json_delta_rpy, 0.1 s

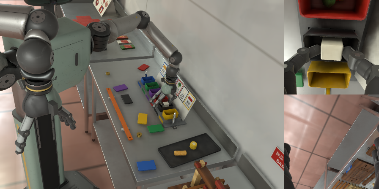R 456 -310 549, 0 0 -100, 0 100 0, 126, tips 0 -75 145, 23 74 147, 0 74 147, -23 74 147. L 291 617 72, -1 0 -100, 52 85 0, 30, tips 0 25 145, 23 -92 137, 0 -23 146, -23 -91 138. Base. Camera 961 -611 1101, -47 67 -58, 77 63 11

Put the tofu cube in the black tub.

{"left": {"grip": 0.12, "thumb": {"thumb_x": 0.0, "thumb_y": 1.1, "thumb_z": 0.6}, "middle": {"middle_x": 0.0, "middle_y": -2.1, "middle_z": 0.2}}}
